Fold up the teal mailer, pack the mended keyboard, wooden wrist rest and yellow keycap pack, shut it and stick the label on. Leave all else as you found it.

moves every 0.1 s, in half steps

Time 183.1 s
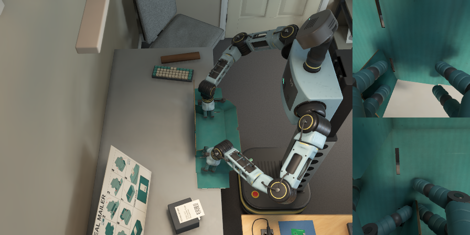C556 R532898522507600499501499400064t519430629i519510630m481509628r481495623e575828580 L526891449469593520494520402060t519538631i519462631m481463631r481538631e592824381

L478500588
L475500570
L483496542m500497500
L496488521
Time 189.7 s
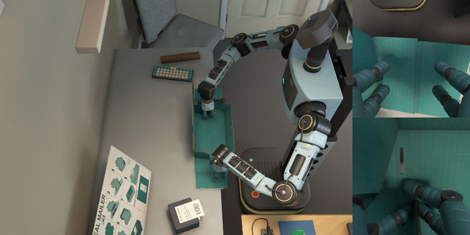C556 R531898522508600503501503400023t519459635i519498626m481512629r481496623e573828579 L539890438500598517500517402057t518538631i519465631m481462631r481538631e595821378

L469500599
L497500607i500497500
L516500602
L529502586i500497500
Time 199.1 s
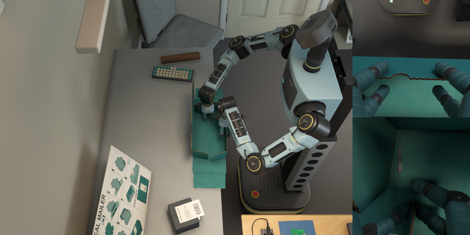C556 R531898521507599513500513401060t519432630i519508629m481508627r481493625e571828574 L549884488500600500498500400059t518538631i519463632m481462631r481538631e578840418

Rt500509502i500489496
Rt500521505i500488494 Li500497499
Rt500525505i500488494
Rt500525503i500497498 Li500497500
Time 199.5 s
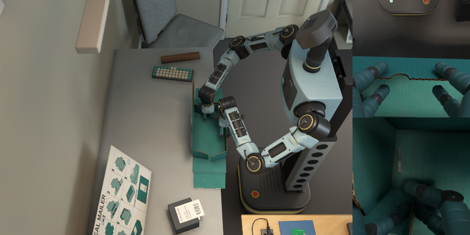C556 R531898521507599513500513401027t519454635i519497624m481508626r481492625e571828574 L549885488500600500498500400060t518538631i519462631m481462631r481538631e578840418

Rt500525500i500502501
Rt500525498
Rt499524496i500504502 Li500497500
Rt499524494
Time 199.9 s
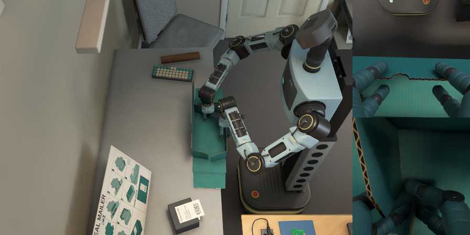C556 R531898521507599513500513401004t518480634i519500626m481508627r481493625e571828574 L549885488500600500498500400060t518538631i519462631m481462631r481538631e578840418

Rt499523492
Rt500522490
hold
Rt501521488i500495498 Li500497501
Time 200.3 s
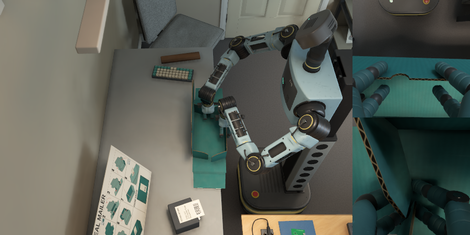C556 R531898521506599513500513401000t518493629i519507629m481508626r481492625e571828575 L549885488500600500498500400060t518538631i519462631m481462631r481538631e578840418

Rt501520488i500491497
Rt502520488
Rt501520488
Rt501520487i500490496 L497494498
L496484495
L493470481
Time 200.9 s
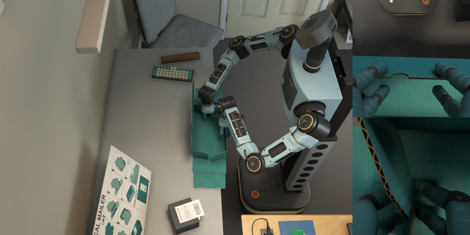C556 R531898521506599513501513401000t519495629i519508629m481508626r481493625e571828575 L549884488500600500498500400061t518538631i519461632m481462631r481538631e577839418

L487456461504500500500i500499499
L478456430509500501500
L470468394514500500500i500502499
L462482365519500500500i500503500
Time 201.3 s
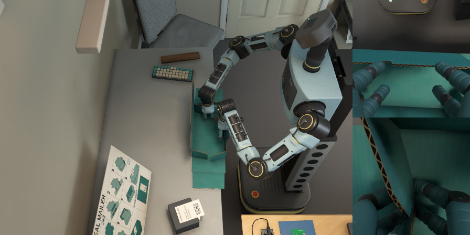C556 R531898521506599513501513401000t519495628i519509629m481508627r481493625e571828575 L546878479500600504498504400063t518538631i519459631m481462631r481538631e579837409

L460492350522502499500
L457498343520502498500i500502500
L452502343514502500500
L452512354509502501500
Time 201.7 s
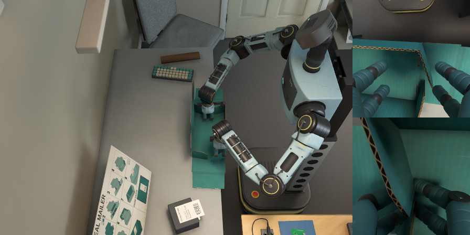C556 R531898521506599513501513401000t519495628i519509629m481508627r481493625e571828575 L540877455501599515497515401061t518538631i519461631m481462631r481538631e589831390

L455526375
L465544409
L476560445
L482560487
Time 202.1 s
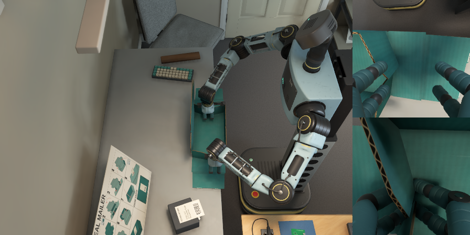C556 R531898521506599513501513401000t519495628i519509629m481508627r481493625e571828575 L534882438501598518496518402060t518538631i519462631m481462631r481538631e594827383

L488552523
L493534557
L498520579
L508508592
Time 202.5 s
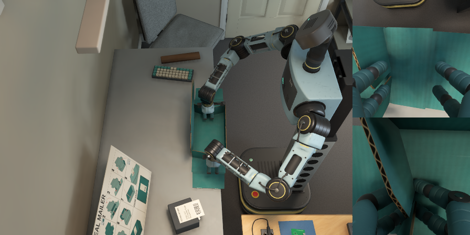C556 R531898521506599513501513401000t519495628i519509629m481508627r481493625e571828575 L533889444501598517496517402060t518538631i519462631m481462631r481538631e592831387

L521502595
L530500587
L536500570
L531498548
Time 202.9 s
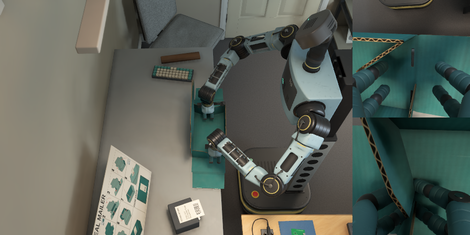C556 R531898521507599513501513401000t519495628i519509629m481508627r481493625e571828575 L536889457500599517496517401059t518538631i519463631m481462631r481538631e589835393

L521496527
L501482506503500499500
L483466489
L475450461510500499500i500499500
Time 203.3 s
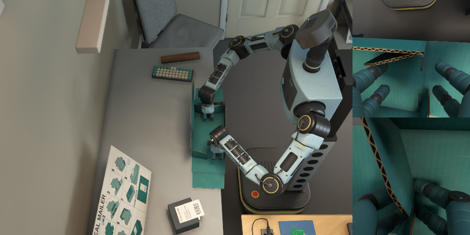C556 R531898521507599513501513401000t519495628i519509629m481508627r481493625e571828575 L538887460500598518496518402059t518538631i519463631m481462631r481538631e589835394

L477442431517500499500
L490450399524500499500
L507470372527500498500
L522492356529500499500
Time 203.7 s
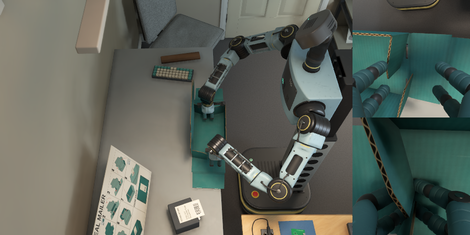C556 R531898521507599513501513401000t519495628i519509629m481508627r481493625e571828575 L536880446501596528497528404060t518538631i519462631m481462631r481538631e595829384

L531508345529500499500
L537526346534500498500
L540542353544500497500
L540560365556500497500
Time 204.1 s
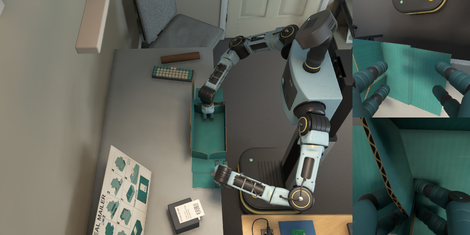C556 R531898521506599513501513401000t519495628i519509629m481508627r481493625e571828575 L541883423503589546497546411060t518538631i519462631m481462631r481538631e609818371

L539574373565500498500
L536574393564498500500
L532562419554498501500
L524542451537498502500
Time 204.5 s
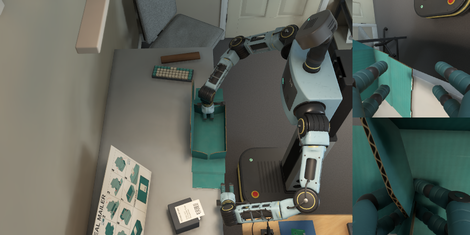C556 R531898521507599513501513401000t519495628i519509629m481508627r481493625e571828575 L547893405503568573498573432060t518538631i519462631m481462631r481535631e614822372

L514524478521500501500
hold
hold
hold
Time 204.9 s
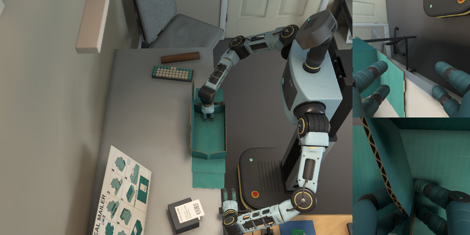C556 R531898521507599513501513401000t519495628i519509629m481508627r481493625e571828575 L549896402502561579498579439060t518538631i519462631m481462631r481538631e613825374

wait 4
L501500503
hold
hold
hold
R503520507
R503518507
R505516508503500495500
R505514508503498495500
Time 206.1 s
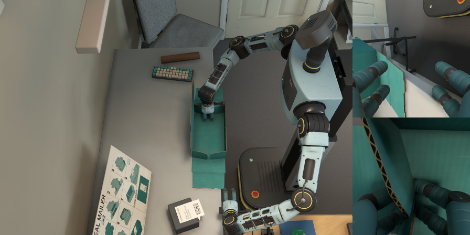C556 R531898521507599513501513401000t519495628i519509629m481508627r481493625e571828575 L549896402503561579498579439060t518538631i519462631m481462631r481538631e613825374

R507514507503496495500
R510514506500494496500
R510514506500494496500
R513514506500494496500
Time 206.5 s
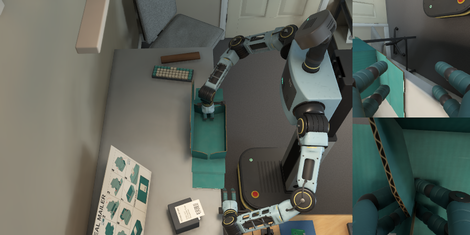C556 R531898522506599513504513401000t519497628i519510629m481508627r481492625e571828575 L549896402503561579498579439060t518538631i519462631m481462631r481538631e613825374

L503498502
R511516505502496497500
R510518504
R508520505
R507522504502500497500
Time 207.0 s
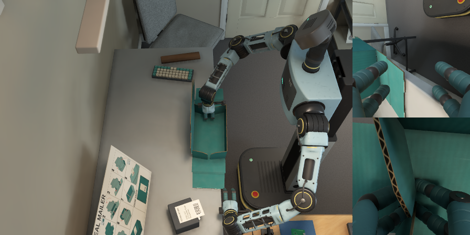C556 R531898522506599513505513401000t519497627i519511629m481508627r481492625e571828576 L549896402503561579498579439060t518538631i519462631m481462631r481538631e613825374

hold
R507524504
hold
hold
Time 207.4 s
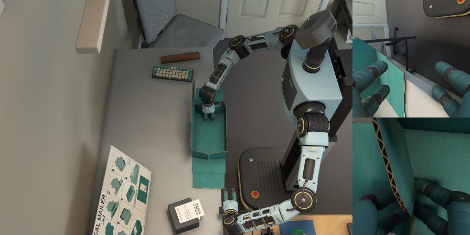C556 R531898521506599513505513401000t519497627i519510629m481508627r481492625e571828575 L549896402503561579498579439060t518538631i519462631m481462631r481538631e613825374

hold
L498516503500498500500
L498536503500496500500
R506522506 L499562506
L500580512498496499500
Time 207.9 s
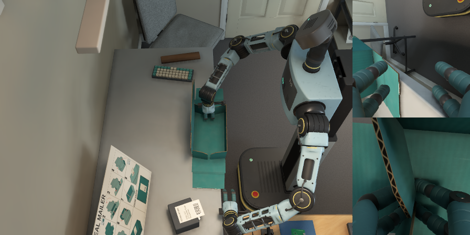C556 R531898521506599513505513401000t519497627i519510629m481508627r481492625e571828575 L549900402502561579499579439060t518538631i519462631m481462631r481538631e612828376

R504522505 L499580521
L501568532
L502536539
L501504543e513496494
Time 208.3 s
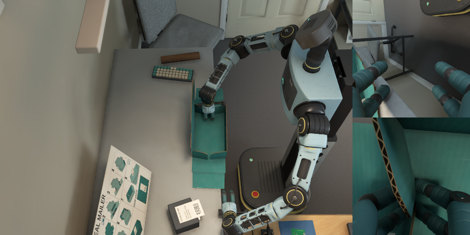C556 R531898521506599513505513401000t519497627i519510629m481508627r481492625e571828575 L549911406501561579499579439060t518538631i519462631m481462631r481538631e609834382

L502468539
L501442532
L503426530
L500422533499500502500m500495500
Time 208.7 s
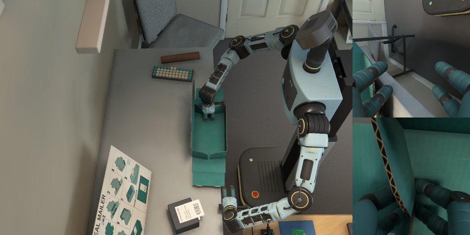C556 R531898521506599514505513401000t519497627i519510629m481507627r481492625e571828575 L549905410500562579500579438060t518538631i519462631m481466631r481538631e613830377

L500420538496504502500m500494500
L497422538492506505500m500493500
L486432538492512509500
L469444538492516514500m500495501
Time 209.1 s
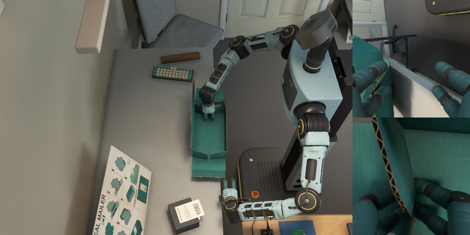C556 R531898521506599513505513401000t519497627i519510629m481507627r481492625e571828575 L549893415501564577496577436060t518538631i519462631m481462630r481538631e616823372

L451458540492516514500m500496501
L442472544494514510500
L444482552498504499500
L453486560503498492500
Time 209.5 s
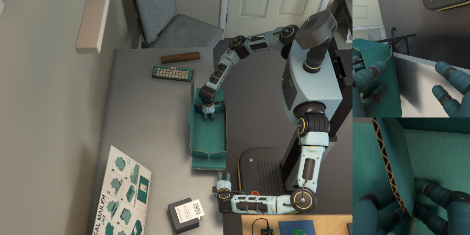C556 R531898521506599513505513401000t519497627i519510629m481507627r481492625e571828575 L541888422503567575487574434060t518538631i519462631m481460631r481538631e611825374

L470488571507492485500m500499500
L484486578511490486500
L496486582512492489500m500499500
L500482583513496494500m500499500e493514512
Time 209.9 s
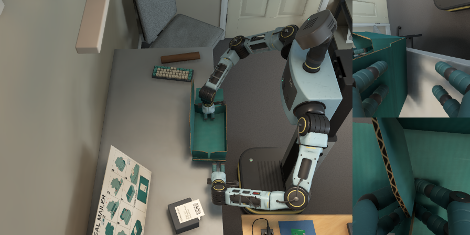C556 R531898521506599513505513401000t519497627i519510629m481507627r481492625e571828575 L538886433504563578496578437060t518538631i519462631m481461631r481538631e607829378

L503480582514498497500m500499500
L503480582513500499500m500501500
L506482581512500500500
L504484580
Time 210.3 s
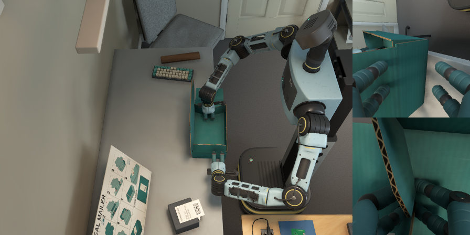C556 R531898521506599513505513401000t519497627i519510629m481507627r481492625e571828575 L538883445504557582497582443060t518538631i519462631m481462631r481538631e606831380

L504488576502500501500m500499500
L503492568493500500500m500498500
L503498559472500499500
L503506549454500502500m500496500
